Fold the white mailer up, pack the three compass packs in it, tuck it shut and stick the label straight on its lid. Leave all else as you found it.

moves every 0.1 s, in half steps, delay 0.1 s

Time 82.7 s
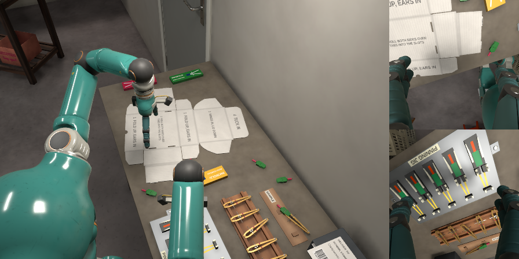C546 R494717365500600500504500600126t500425646i512574647m488574647e485669291 L459702446500600499495499400126t500575645i512426647m488426647e406668492

hold
R500492500e503512503 L500494500e511510504
R500476500e506522508 L498478499e523516507
R499462502501500498500e505518512 L500460500501500498500e529510507
R500454500e502510515 L500452500e532500504
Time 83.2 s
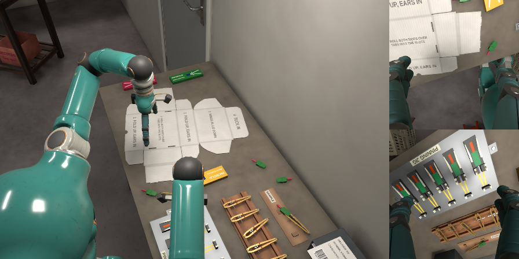C546 R494712365501600500504500600126t500425646i512574647m488574647e486672293 L459697446501600499495499400126t500575645i512426647m488426647e411671493

R500460500e498500512 L498460499e522490503
R500468500e496498511 L500466500e514480502
R500478500e495498511 L502474501e501470503
R500494500499500502500e497512510 L502490501
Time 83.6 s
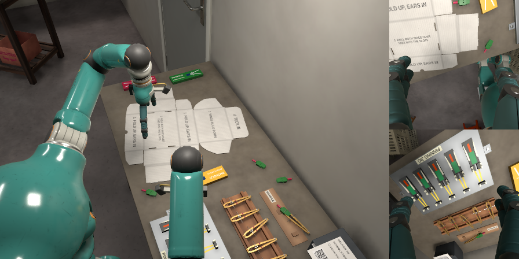C546 R494703365501600500504499600126t500425646i512574647m488574647e485672295 L459689446501600499495499400126t500575645i512426647m488426647e414666493

R500504500e500516506 L500502500501498503500
hold
hold
hold
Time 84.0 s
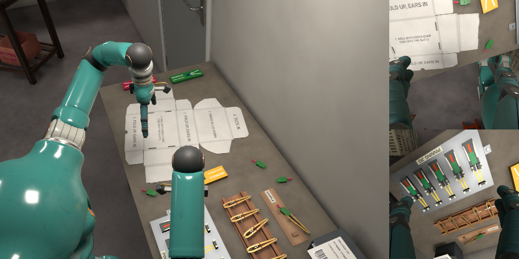C546 R494704365500600500504500600126t500425646i512574647m488574647e485674296 L459689446500600500496500400126t500575645i512426647m488426647e414666493

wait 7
B499501500
B498504500
B496507499
B495509499
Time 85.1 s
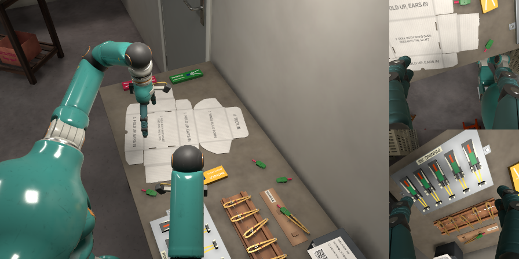C546 R494704366500600500504500600126t500425646i512574647m488574647e484674298 L458689447500600500496500400126t500575645i512426647m488426647e413665495

B493512499
L500500500 B492514499
B490517499
B489519499
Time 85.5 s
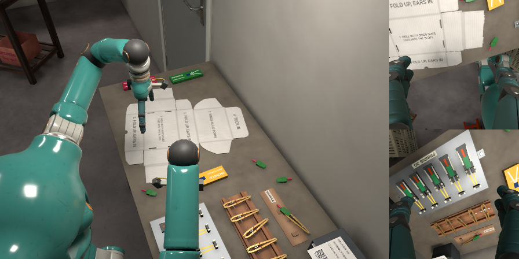C546 R491704371500600500505500600126t500425646i512574647m488574647e481674304 L456689452500600500495500400126t500575645i512426647m488426647e410665501

B487521499
B486524498
B485526498
B484528498
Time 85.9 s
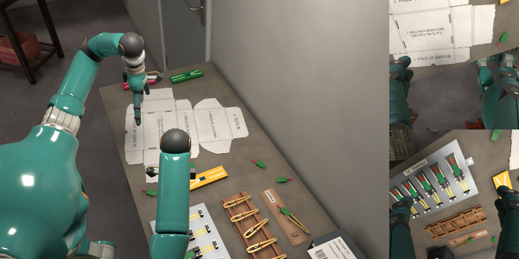C546 R486704381500600500505500600126t500425646i512574647m488574647e475674314 L451689462500600500495500400126t500575645i512426647m488426647e405665511

B483529498
B482531498
B481533498
B481534497
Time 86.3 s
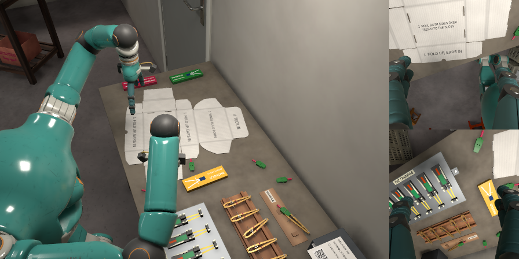C546 R479704394500600500506500600126t500425646i512574647m488574647e467674327 L444689475500600500494500400126t500575645i512426647m488426647e399665525

B480535497
B479536498
B478537498
B478538497
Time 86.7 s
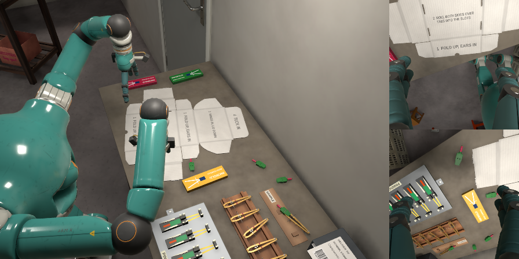C546 R470704409500600500506500600126t500425646i512574647m488574647e458674343 L437689491500600500494500400126t500575645i512426647m488426647e392665542

B478539497
B478540497
B477539497
B477539497
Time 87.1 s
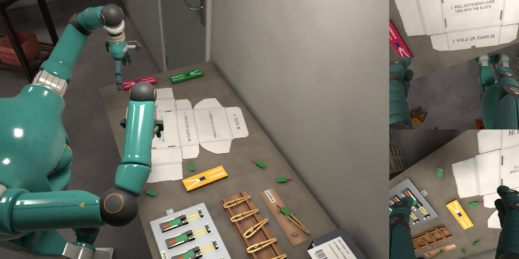C546 R462704426500600500507500600126t500425646i512574647m488574647e449674360 L429689509500600500493500400126t500575645i512426647m488426647e384665559

B477539497
B478538498
B478538498
B479537497
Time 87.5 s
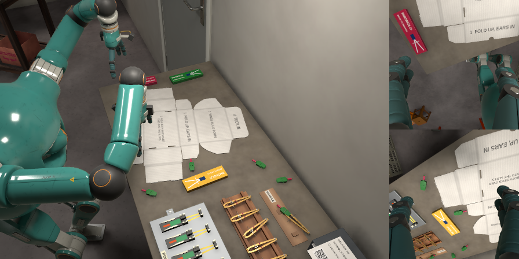C546 R453704444500600500508500600126t500425646i512574647m488574647e440674377 L420689526500600500492500400126t500575645i512426647m488426647e376666577

B479536497
B480535498
B480534498
B481533497
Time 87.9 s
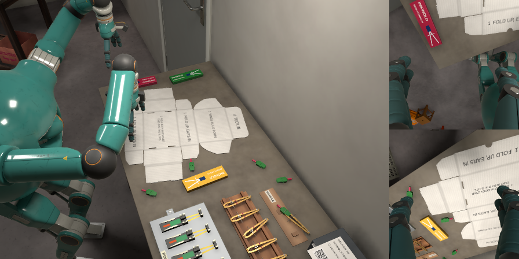C546 R445704459500600500509500600126t500425646i512574647m488574647e432674393 L413689542500600500491500400126t500575645i512426647m488426647e370666593

B482531497
B483530498
B484528498
B485525498
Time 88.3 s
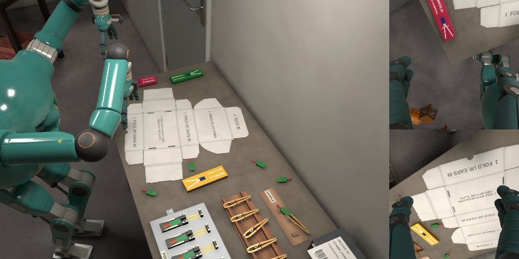C546 R438704473500600500510500600126t500425646i512574647m488574647e425674406 L407689556500600500490500400126t500575645i512426647m488426647e364666607

B487523499
B488521499
B489519499
B490517499
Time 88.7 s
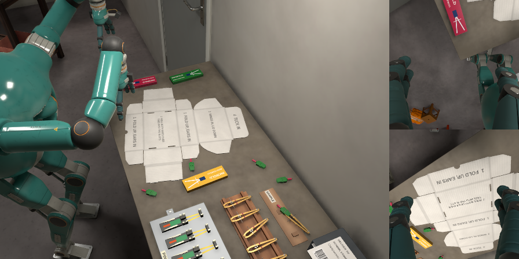C546 R434704483500600500510500599126t500425646i512574647m488574647e420674416 L403689566500600500490500401126t500575645i512426647m488426647e360666617

B492514499
B493511499
B495509499
B497507499
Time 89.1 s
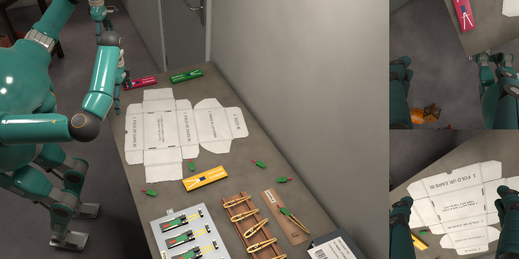C546 R431704489500600500510500599126t500425646i512574647m488574647e417674421 L400689572500600500490500401126t500575645i512426647m488426647e358666622

B498504500
hold
hold
hold
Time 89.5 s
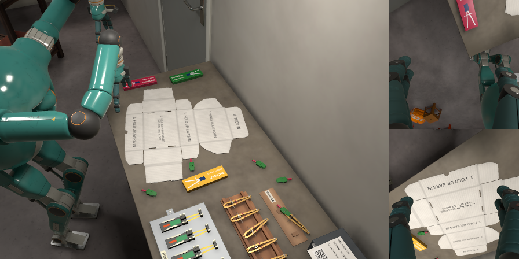C546 R430704490500600500510500599126t500425646i512574647m488574647e417674422 L400689574500600500490500401126t500575645i512426647m488426647e358666623

hold
hold
hold
hold
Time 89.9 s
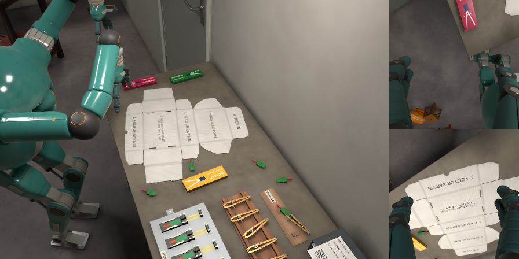C546 R430704490500600500510500599126t500425646i512574647m488574647e417674422 L400689573500600500490500401126t500575645i512426647m488426647e358666623

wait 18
R504506489502524501500t500506500i500494500m500494500e497480476 L507508490498498499500t500494500i500506500m500506500
R508512475504548501500t500512500i500488500m500488500e493460454 L515516479498494499500t500488500i500512500m500512500
R510512468503558503500e490456446 L520522469498492499500t500488500i500512500m500512500
R509514465503560503500t500510499i500490499m500490499e490474453 L527526462496492499500t500490500i500511500m500511500
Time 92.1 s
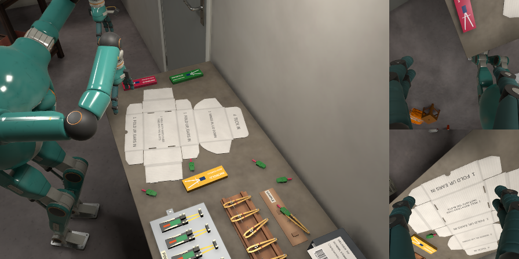C546 R431706487500600502533498594115t500433646i512565647m488565647e415667415 L402692570500600499493499400115t500567646i512435647m488435647e359664622

R510512468505562504500t500507500i500489500m500489500e491494455 L530528459494490498500t500493500i500511500m500511500
R510516468505562504500t500506500i500489500m500489500 L530530459494490500500t500495500i500511500m500511500
R510516468503562503500t500505500i500488500m500488500 L530530459494492500500t500495500i500511500m500511500
R510514468503562503500t500506499i500489498m500489498 L530530459494492498500t500494499i500511498m500511498
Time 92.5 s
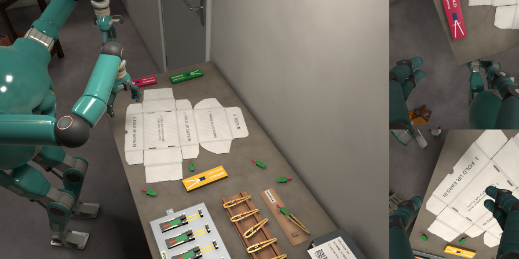C546 R433709480499600505573497568093t500442646i512553647m488553647e413667406 L408698561500600495500495400093t500558646i512447647m488447647e364658619

R508514467503562505500t500507500i500488494m500488494 L528530458494494498500t500493499i500511494m500511494
R508514467505562506500t500508500i500488488m500488488 L528530456494494498500t500492500i500512489m500512489
R510514468505562506500t500509499i500488486m500488486 L530530457494494498500t500491499i500513486m500513486
R510514468502562507500t500509495i500496493m500496493e487500467 L530530459494496498500t500491495i500504493m500504493
